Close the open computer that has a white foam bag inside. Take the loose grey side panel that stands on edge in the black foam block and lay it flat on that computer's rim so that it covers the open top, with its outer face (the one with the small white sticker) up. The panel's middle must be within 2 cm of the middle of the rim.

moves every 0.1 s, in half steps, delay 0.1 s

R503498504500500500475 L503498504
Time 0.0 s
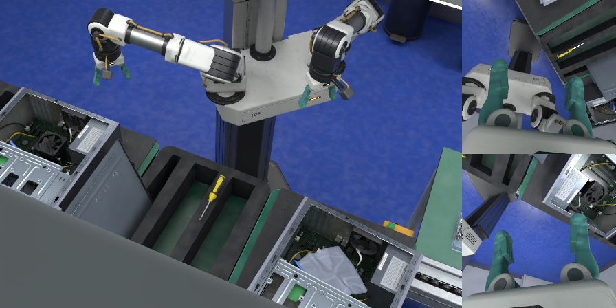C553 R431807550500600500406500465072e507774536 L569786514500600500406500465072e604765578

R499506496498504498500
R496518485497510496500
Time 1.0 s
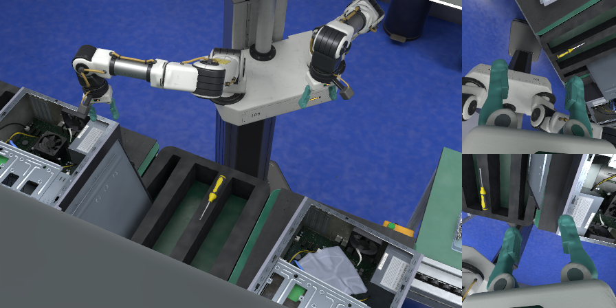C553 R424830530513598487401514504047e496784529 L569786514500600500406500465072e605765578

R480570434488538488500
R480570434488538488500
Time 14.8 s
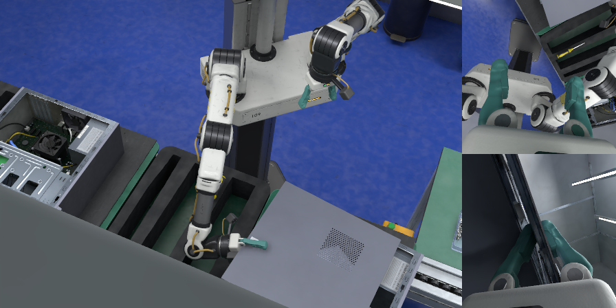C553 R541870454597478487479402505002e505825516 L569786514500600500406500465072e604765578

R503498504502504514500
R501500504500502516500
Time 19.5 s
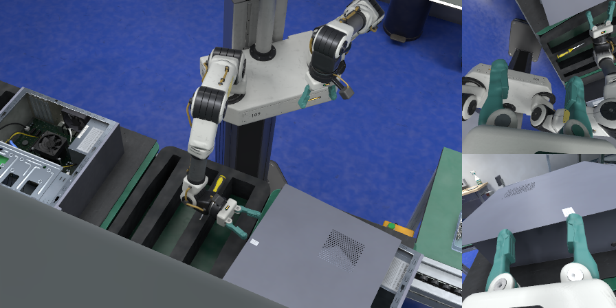C553 R533872471585500448448501415065e500798521 L569786514500600500406500465072e604765578

R547498476
R549498474
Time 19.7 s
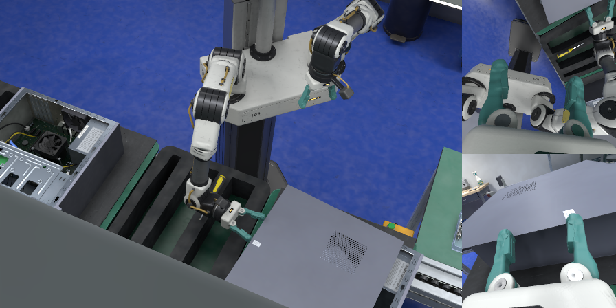C553 R537872469586500448448500414065e502798520 L569786514500600500406500465072e604765578

R549498474500502500500
R545498475
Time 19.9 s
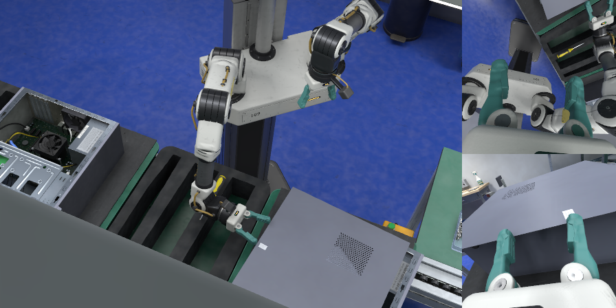C553 R541872466586500449449500414065e504799520 L569786514500600500406500465072e604765578

R536498482
R528498487
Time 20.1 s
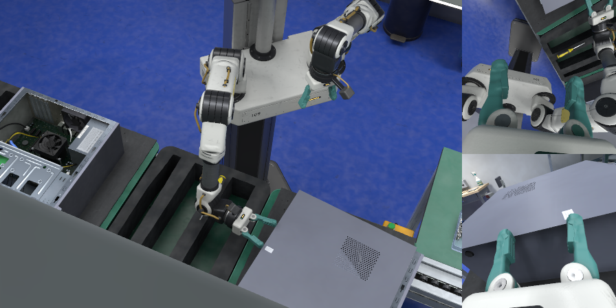C553 R545872464586500448448501414065e506799519 L569786514500600500406500465072e604765578

R519498493
R514498496
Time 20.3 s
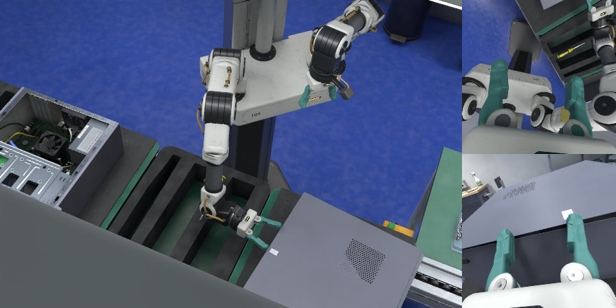C553 R548873462585500448448501415065e506799519 L569786514500600500406500465072e604765578

R508498499
R502498502
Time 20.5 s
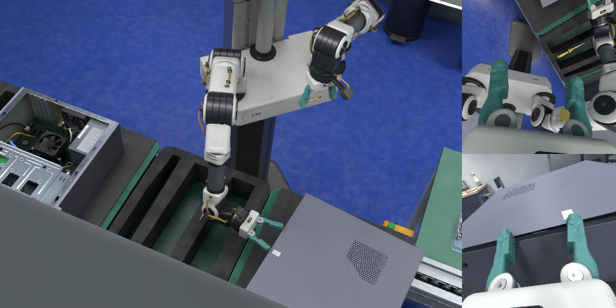C553 R548873462585500448448501415065e507799519 L569786514500600500406500465072e604765578

R493498507
R484498513
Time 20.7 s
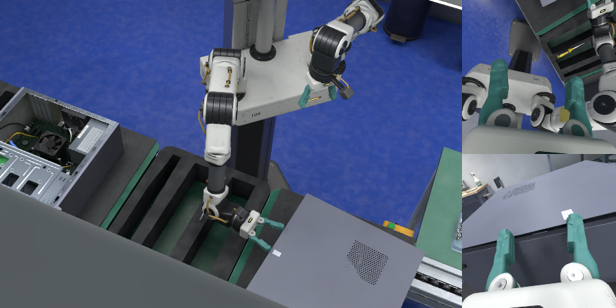C553 R548873462585500448448501415065e507799519 L569786514500600500406500465072e604765578

hold
hold
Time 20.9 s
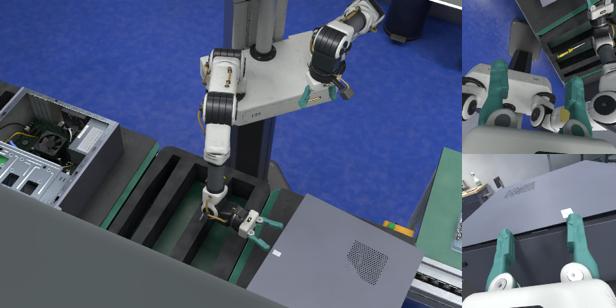C553 R547873463585500448448501415065e506799519 L569786514500600500406500465072e604765578

hold
hold
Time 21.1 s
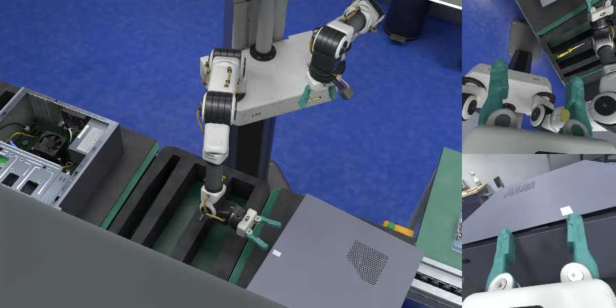C553 R546873463585500448448501415065e506799519 L569786514500600500406500465072e604765578

R486498512500500500507
R469494521
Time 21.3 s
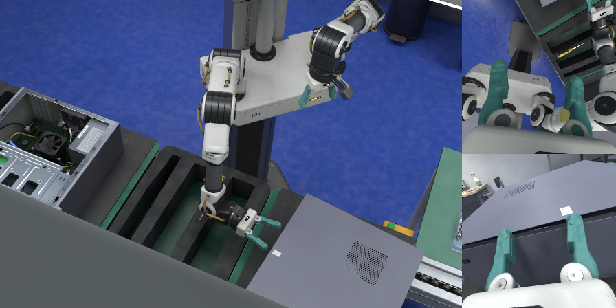C553 R546873464585500448448501415065e505799519 L569786514500600500406500465072e604765578

R456474529
R454454531
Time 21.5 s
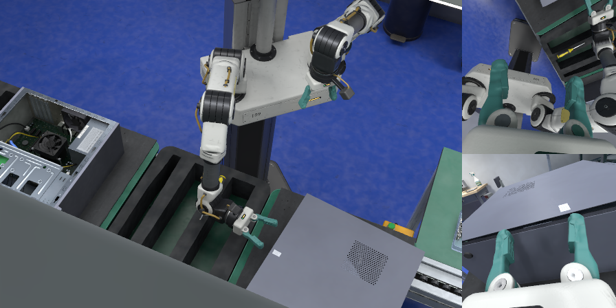C553 R541871466585500448448501415072e504797520 L569786514500600500406500465072e604765578

R460432529
R467426523
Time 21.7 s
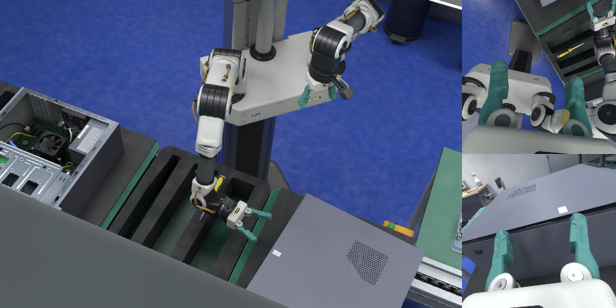C553 R536864469585500447447501415072e502792523 L569786514500600500406500465072e604765578

R476430518
R482444513
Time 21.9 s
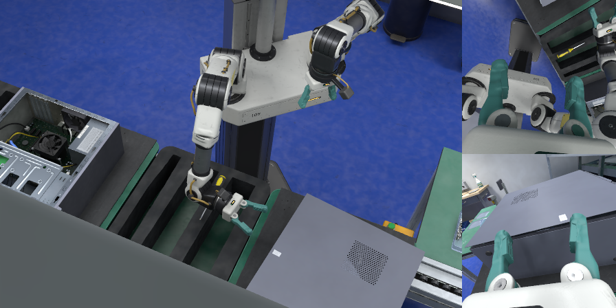C553 R535859470585500447447501415072e502786526 L569786514500600500406500465072e604765578

R491466507
hold
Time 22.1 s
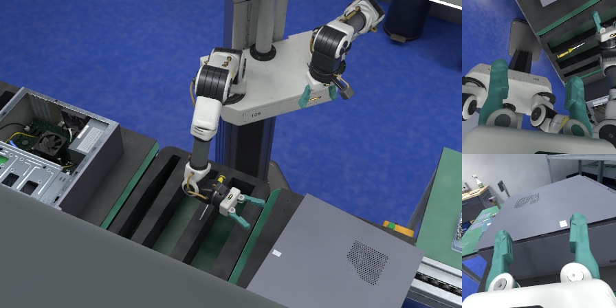C553 R533855471585500447447501415072e502783528 L569786514500600500406500465072e604765578

hold
hold
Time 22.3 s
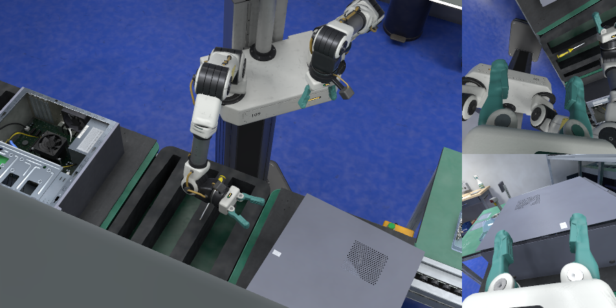C553 R533855471585500448448501415072e502783528 L569786514500600500406500465072e604765578

hold
hold
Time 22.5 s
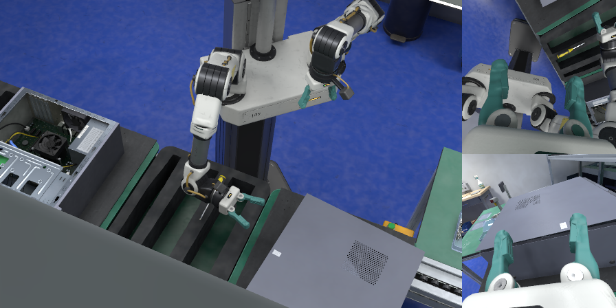C553 R533855471585500448448501415072e502783528 L569786514500600500406500465072e604765578

hold
hold
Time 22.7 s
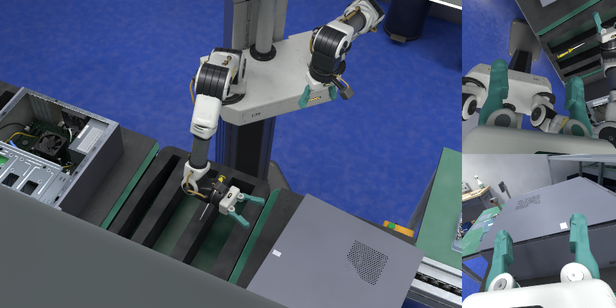C553 R533855471585500448448501415072e502783528 L569786514500600500406500465072e604765578

hold
hold
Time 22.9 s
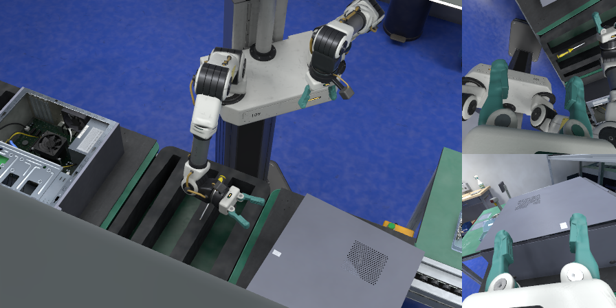C553 R533855471585500448448501415072e502783528 L569786514500600500406500465072e604765578

hold
hold
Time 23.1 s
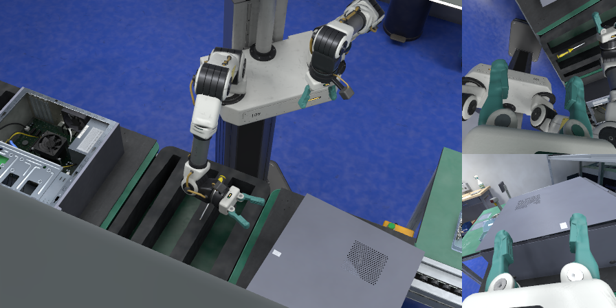C553 R533855471585500448448501415072e502783528 L569786514500600500406500465072e604765578

done
